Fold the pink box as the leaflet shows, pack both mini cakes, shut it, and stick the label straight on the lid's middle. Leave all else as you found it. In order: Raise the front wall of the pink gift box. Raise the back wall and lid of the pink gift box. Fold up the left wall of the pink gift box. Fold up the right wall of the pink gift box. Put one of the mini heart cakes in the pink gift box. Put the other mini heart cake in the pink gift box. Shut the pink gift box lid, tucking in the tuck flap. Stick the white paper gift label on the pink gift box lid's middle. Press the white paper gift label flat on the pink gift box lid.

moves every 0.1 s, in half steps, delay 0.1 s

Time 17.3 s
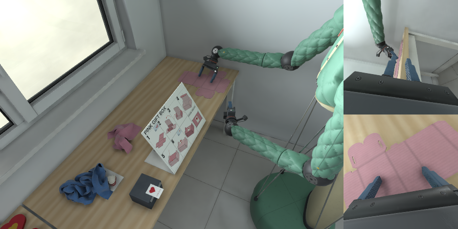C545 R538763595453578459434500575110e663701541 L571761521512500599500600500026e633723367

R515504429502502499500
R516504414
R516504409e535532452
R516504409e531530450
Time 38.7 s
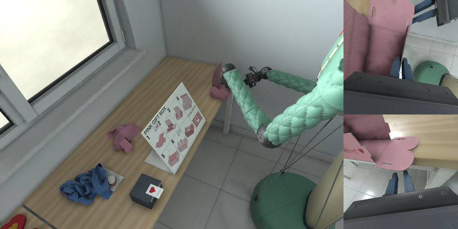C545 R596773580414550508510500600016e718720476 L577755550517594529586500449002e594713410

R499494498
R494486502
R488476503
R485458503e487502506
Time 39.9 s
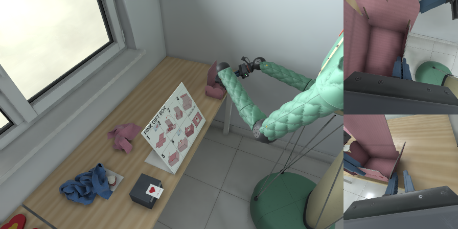C545 R579753583414550509510500599016e709722481 L568755555517594529586500449001e590710416

R470486489 L487498506
R482488484
R486492483
R490494485
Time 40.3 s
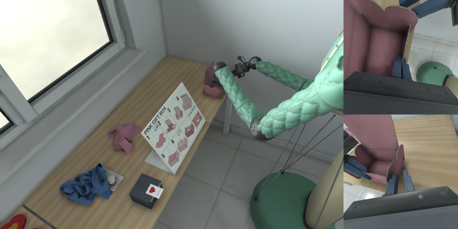C545 R573750581414550509510500599016e704722481 L565755556517594529586500449001e588709418

R496496491
R511492505
R526488516
R537486526
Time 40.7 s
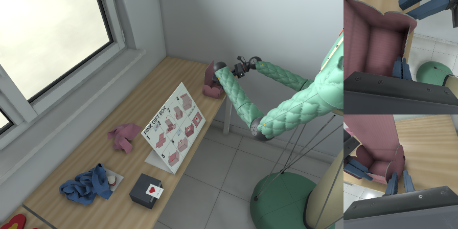C545 R574750581414550509510500599016e704722481 L565755556517594529586500449001e588709418

R534488525e512496521
R521490517e502498513
R508494504
hold
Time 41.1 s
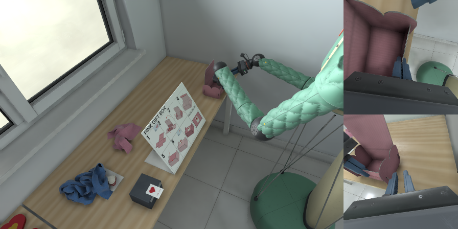C545 R579748586414550509510500599016e708722484 L565755556517594529586500449001e588709418

hold
R502496499 L502498499 B500501500
R504496502 L505498504 B501504499
R507496507 L507498507 B502507498
R508496509 L508498509 B502510498
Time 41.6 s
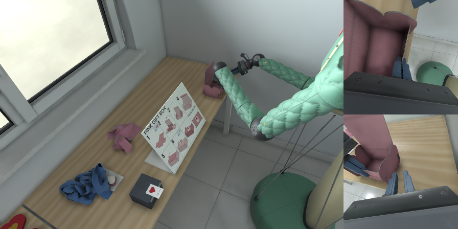C545 R579748586414550509510500599016e707722483 L565755557517594529586500449001e588708418

R508496509500498500500 L507498507502498499500 B502510498
R507496507 L508498504 B502509498
L507498503
hold
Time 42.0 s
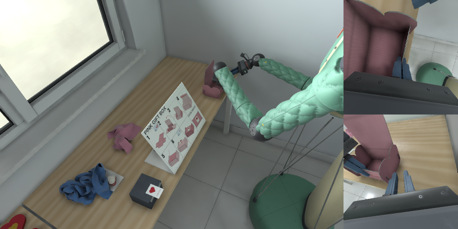C545 R579748586414550509510500600016e706721483 L564755556517594530586500449001e586708418

hold
R502496499500500500508 L502496499500500500540
L501496497500500500540
L499496496502500499540
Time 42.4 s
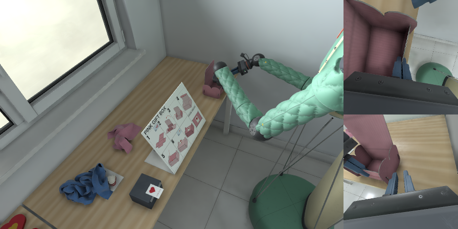C545 R579748586414550509510500599022e706721483 L565755557517594529586500449001e586708418

R499496496 L501496497502500499540
L501496497500500500529
hold
hold
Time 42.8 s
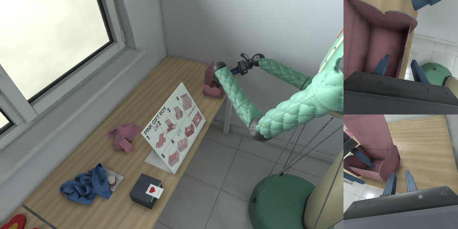C545 R579748586414550509510500600024e706721482 L565755556517594529586500449069e586708418

hold
R501496497 L501494497
R502490496 L498488494
R503482493 L495476489
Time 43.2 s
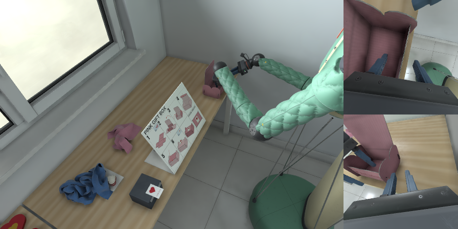C545 R579748586414550509510500599024e706721482 L565755557517594529586500449070e586708418

R507472493 L491460484
R511466488 L488444479
R514460485 L483430468500502500500
R514460485 L479424456e472498480
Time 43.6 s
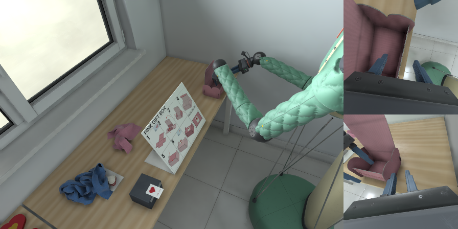C545 R580744585414550509510500599024e708721482 L563748554517594529586500449070e585709416

R512464489502498499500 L475430442498504501500e467502469
R509472492501496497500 L469440427496506505500e464504459
R505484494499496496500 L463458411495508506500e467508445
R501490497501496494500 L461472401495508506500e465508432
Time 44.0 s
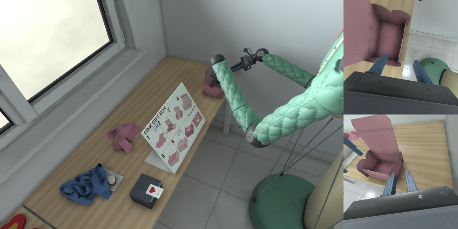C545 R583737582414551508509500600024e711720482 L558734543516595528585501447070e580710408

R498494497501496494500 L459482392495510506500e465508425
R498494497501494494500 L460484389495512506500e463506421
R498494497 L457484389495510506500e461502420
R499494498501496494500 L455484390493510507500
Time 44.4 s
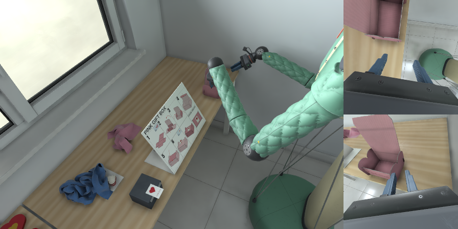C545 R583736582416554505506499600024e712720485 L549730522513596524581503441070e573712392

R498494497501494494500 L454488388493510507500
R499494498501494494500 L453492389493512507500
R499496498501496494500 L449496392495512506500e461488412
R498496497501496494500 L446496394496510508500e460484414
